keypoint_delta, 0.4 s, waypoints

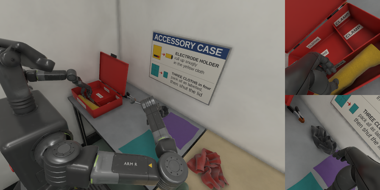R 86 588 650, 4 100 9, 37 -9 92, 96, tips 15 -12 123, 21 104 125, 4 107 125, -12 107 122, -27 101 104. L -435 672 955, -13 98 -13, -70 -19 -69, 18, tips 16 -34 122, 21 -66 125, 4 -69 125, -13 -71 122, -28 -73 110. Base. Camera 1559, 3 55 83, 100 -5 0

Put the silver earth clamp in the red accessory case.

R500500500t500500500i500502499m500500500r500500500l499503498 L509407477510506510530500530t499511502i500496501m500499501r500500500l500499500 B500500500
